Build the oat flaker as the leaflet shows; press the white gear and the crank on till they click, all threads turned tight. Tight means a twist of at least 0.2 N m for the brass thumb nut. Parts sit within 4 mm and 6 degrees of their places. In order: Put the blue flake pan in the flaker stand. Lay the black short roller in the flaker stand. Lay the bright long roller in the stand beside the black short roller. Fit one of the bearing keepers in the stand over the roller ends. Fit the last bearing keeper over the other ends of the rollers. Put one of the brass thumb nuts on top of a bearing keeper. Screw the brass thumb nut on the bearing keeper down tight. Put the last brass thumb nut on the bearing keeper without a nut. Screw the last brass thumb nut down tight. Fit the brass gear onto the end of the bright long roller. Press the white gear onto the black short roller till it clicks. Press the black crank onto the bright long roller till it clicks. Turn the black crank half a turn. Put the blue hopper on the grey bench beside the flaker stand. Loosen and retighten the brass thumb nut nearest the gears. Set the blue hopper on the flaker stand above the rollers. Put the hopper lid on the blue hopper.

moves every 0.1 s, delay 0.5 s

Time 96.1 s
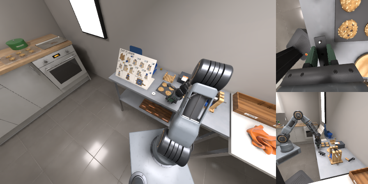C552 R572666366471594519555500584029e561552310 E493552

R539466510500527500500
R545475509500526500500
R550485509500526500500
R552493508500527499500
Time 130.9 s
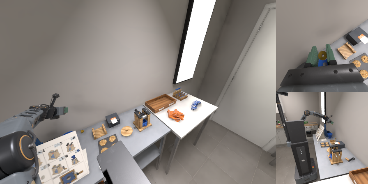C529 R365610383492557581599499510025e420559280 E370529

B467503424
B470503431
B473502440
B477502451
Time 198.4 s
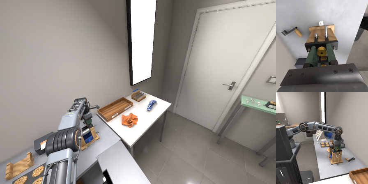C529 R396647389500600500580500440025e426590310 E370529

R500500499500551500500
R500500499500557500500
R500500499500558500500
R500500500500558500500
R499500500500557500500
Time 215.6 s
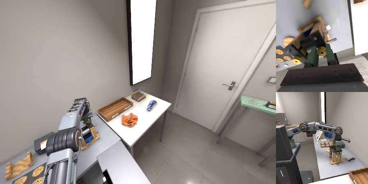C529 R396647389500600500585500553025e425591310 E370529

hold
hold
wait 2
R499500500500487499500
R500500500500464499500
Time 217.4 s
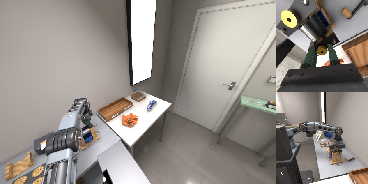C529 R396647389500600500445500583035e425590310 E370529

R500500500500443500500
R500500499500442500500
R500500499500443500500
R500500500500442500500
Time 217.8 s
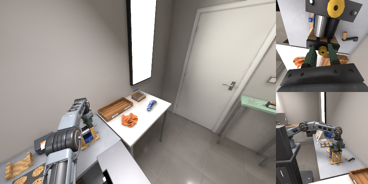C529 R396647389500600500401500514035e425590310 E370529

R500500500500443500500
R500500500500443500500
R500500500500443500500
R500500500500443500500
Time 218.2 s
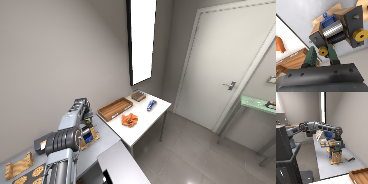C529 R397647389500600500424500435035e426590310 E370529

R500499500500442500500
R500500500500443500500
R500500500500455500500
R500500500500478500500
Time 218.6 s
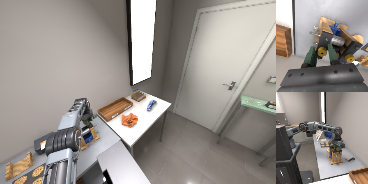C529 R397647389500600500498500400035e426590310 E370529

R499500500500494500500
hold
hold
R500500500500501500484
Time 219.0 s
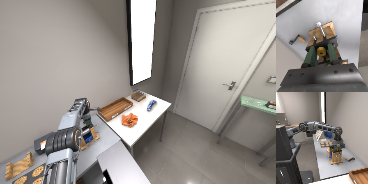C529 R397647389500600500572500431035e426590310 E370529

hold
hold
hold
hold
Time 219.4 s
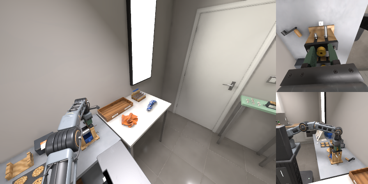C529 R396647389500600500580500440035e426590310 E370529

hold
hold
hold
R502499498500512500500
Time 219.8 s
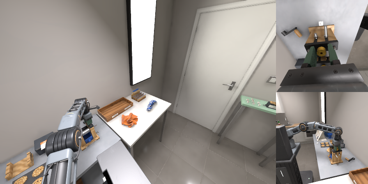C529 R396647389500600500579500439033e425590310 E370529

R502499498500535500500
R501500499500551500500
R501500499499557500500
R500500499499558500500
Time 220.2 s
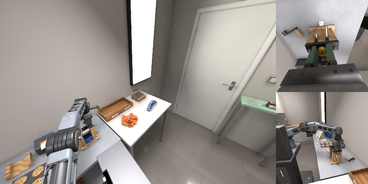C529 R396647389500600500579500439025e426590310 E370529

R500500500500558500500
R500500500500558500500
R500500500500558500500
R500500500500558500500
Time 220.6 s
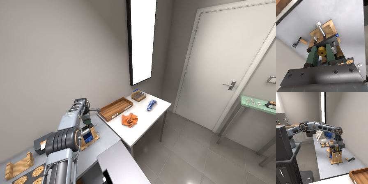C529 R396647389500600500527500404025e425590310 E370529

R500500501500557500500
R500500501500557500500
R500500501500557500500
R500500501500558500500
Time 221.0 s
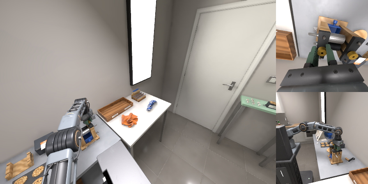C529 R396647389500600500445500416025e425590310 E370529

R501500501500558500500
R501500501500557500500
R501500501500557499500
R502500501500558499500
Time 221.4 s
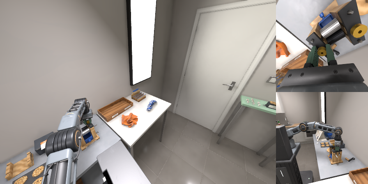C529 R396647389500600500401500485025e425590310 E370529

R502500501500558500500
R502500501500557500500
R502500501500558499500
R502500500500558499500
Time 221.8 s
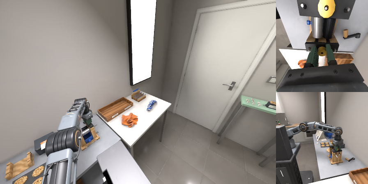C529 R396647389500600500423500564025e425591310 E370529

R502500500500557499500
R502500500500557499500
R502500500500558499500
R502500499500545500500
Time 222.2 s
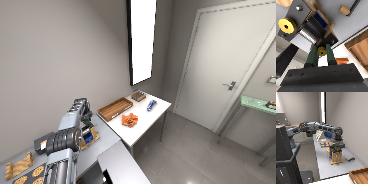C529 R396647389499600500497500600025e425591310 E370529

R502500499500522500500
R501500499500506499500
hold
hold
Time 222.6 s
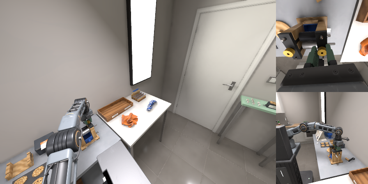C529 R396647389500600500573500568025e425591310 E370529

R501500499500500500510
R501500499500500500509
hold
hold
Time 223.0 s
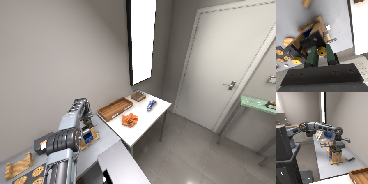C529 R396647389500600500585500552025e425591310 E370529

R500500500500487500500
R501500499500464500500
R501500499500448500500
R501499500500444500500
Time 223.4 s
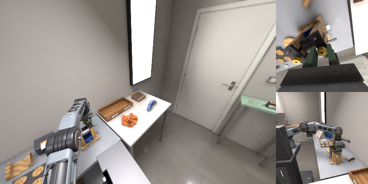C529 R396647389500600500585500552035e425590310 E370529

R500499500500444500500
R501500499500443500500
R501500499500442500500
R500500500500442500500
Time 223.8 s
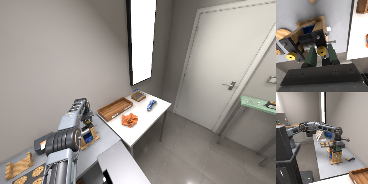C529 R396648389500600500554500584034e425590310 E370529

R500500500500443500500
R501500500500443500500
R501499500500444500500
R500500500500443500500
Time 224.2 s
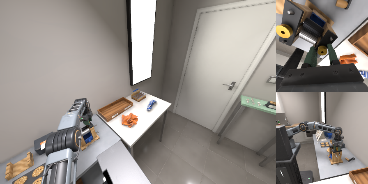C529 R396647389500600500473500596034e426589310 E370529

R499500500500443500500
R500500500500443500500
R500500500500443499500
R500500500500443499500
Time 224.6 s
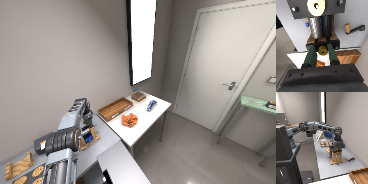C529 R397647389500600500410500544034e426589310 E370529

R500500500500443500500
R500500500499442500500
R500500500500442500500
R500500500500443500500
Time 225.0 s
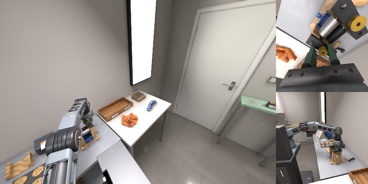C529 R397647389500600500407500463034e425590310 E370529

R500500499500443500500
R500499500500443500500
R499500500500442500500
R500500500500443500500
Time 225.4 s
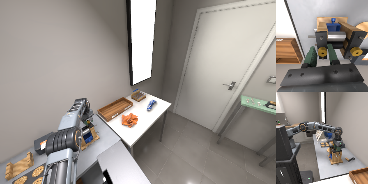C529 R396648389500600500467500406034e425590310 E370529

R500500500500455500500
R501499500500477500500
hold
R500500500
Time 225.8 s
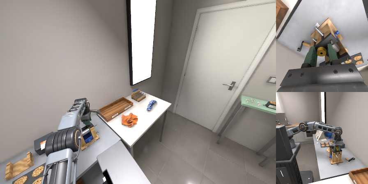C529 R396647389500600500548500412034e426590310 E370529

hold
R499500500500500500466
hold
hold
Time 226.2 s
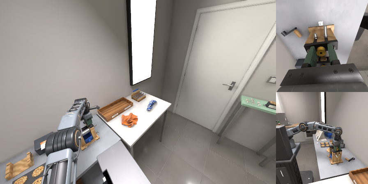C529 R397647389500600500579500439034e426590310 E370529

hold
hold
hold
R502500498500513500500
R502500499500536500500
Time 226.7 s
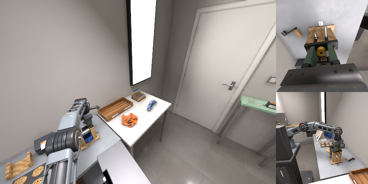C529 R396647389500600501579501439027e425590310 E370529

R501500499499552500500
R501500499499558500500
R500500499500559500500
R500500500500558500500
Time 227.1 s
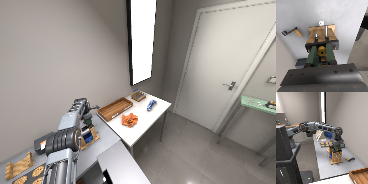C529 R396647389500600501575501434025e426590310 E370529

R500500500500558500500
R500500500500558500500
R500500500500558500500
R500500501500557500500
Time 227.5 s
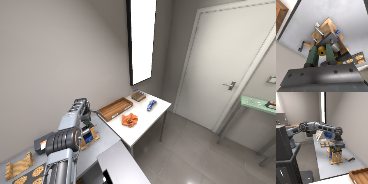C529 R396647389500600500505500400025e425590310 E370529

R500500501500558500500
R500500501500558500500
R500500501500557500500
R501500501500557500500
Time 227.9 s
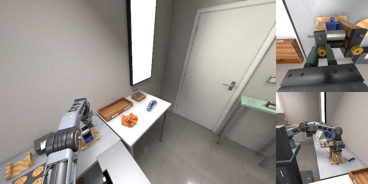C529 R396647389500600500428500431025e425590310 E370529

R501500501500558500500
R501500501500559500500
R501500501500558500500
R501500501500558500500
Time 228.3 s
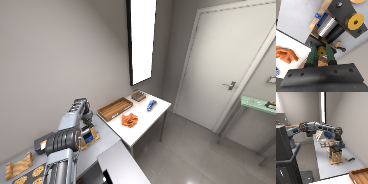C529 R396648389500600500400500498025e425591310 E370529

R501500501500557500500
R502500500500558500500
R501500500500558499500
R500500500500558499500
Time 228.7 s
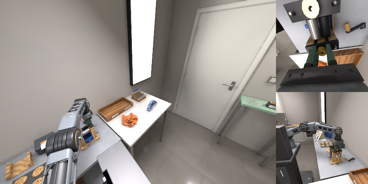C529 R396648389500600500442500581025e425591310 E370529

R499500500500546500500
R500500500500524500500
hold
hold
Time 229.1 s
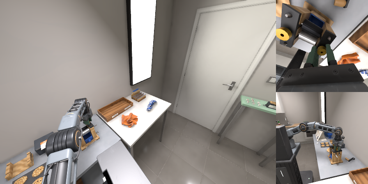C529 R396648389500600500522500598025e425591310 E370529

R500500500501507500500
R500500500501513500500
R500500500500510500500
hold
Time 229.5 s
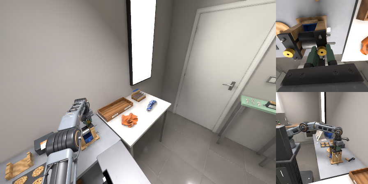C529 R396648389500600500559500580025e425591310 E370529

hold
R500500500500501500530
hold
hold
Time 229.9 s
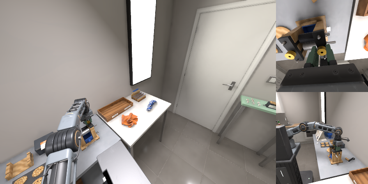C529 R396648389500600500568500573025e425590310 E370529

hold
hold
hold
R500498500
R501485496500499500500
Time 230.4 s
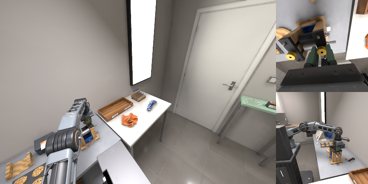C529 R396648389500600500569500572033e425590310 E370529

R503471490
R508471477
R513481464
R516486455
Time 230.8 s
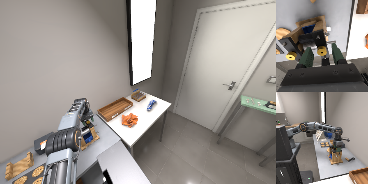C529 R396648389500600500569500572054e425590310 E370529

R517486452
R517486452
R517487454
R513490465
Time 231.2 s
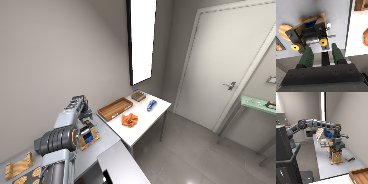C529 R398638382500600500569500573054e428575302 E370529

R508494478
R504498491
R502499497
hold
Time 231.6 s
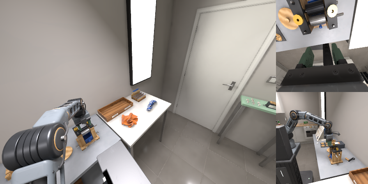C529 R405633365500600501569500573054e433560289 E370529

hold
hold
B506500506
B518500519
